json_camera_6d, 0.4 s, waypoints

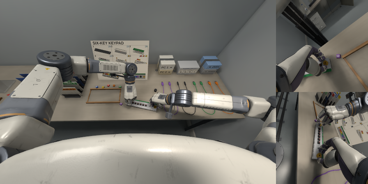R 118 95 622, 1 53 85, -83 -47 30, 21, tips 14 29 124, 24 65 125, 6 65 125, -10 42 60, -22 41 54. L -64 56 645, -1 53 85, -1 -85 53, 20, tips 15 -30 124, 24 -65 125, 6 -65 125, -10 -41 60, -22 -40 54. Base. Head 0 58. Camera 628, 0 -53 -85
{"right": {"position": [0.118, 0.095, 0.622], "rotation": [-0.561, 0.705, -0.433, -0.828, -0.472, 0.303], "gripper": 0.021, "thumb": [0.014, 0.029, 0.124], "index": [0.024, 0.065, 0.125], "middle": [0.006, 0.065, 0.125], "ring": [-0.010, 0.042, 0.060], "little": [-0.022, 0.041, 0.054]}, "left": {"position": [-0.064, 0.056, 0.645], "rotation": [-1.000, 0.003, -0.008, -0.007, -0.848, 0.530], "gripper": 0.020, "thumb": [0.015, -0.030, 0.124], "index": [0.024, -0.065, 0.125], "middle": [0.006, -0.065, 0.125], "ring": [-0.010, -0.041, 0.060], "little": [-0.022, -0.040, 0.054]}, "base": [0.000, 0.000, 0.000], "head": [0.001, 1.013]}

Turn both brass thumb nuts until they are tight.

{"right": {"position": [0.119, 0.093, 0.622], "rotation": [-0.110, 0.845, -0.523, -0.994, -0.093, 0.059], "gripper": 0.022, "thumb": [0.015, 0.028, 0.124], "index": [0.024, 0.065, 0.125], "middle": [0.006, 0.065, 0.125], "ring": [-0.010, 0.041, 0.064], "little": [-0.022, 0.040, 0.058]}, "left": {"position": [-0.066, 0.056, 0.646], "rotation": [-0.589, 0.686, -0.428, -0.808, -0.498, 0.314], "gripper": 0.021, "thumb": [0.015, -0.028, 0.125], "index": [0.024, -0.065, 0.125], "middle": [0.007, -0.065, 0.125], "ring": [-0.010, -0.040, 0.065], "little": [-0.021, -0.039, 0.059]}, "base": [0.000, 0.000, 0.000], "head": [0.002, 1.013]}
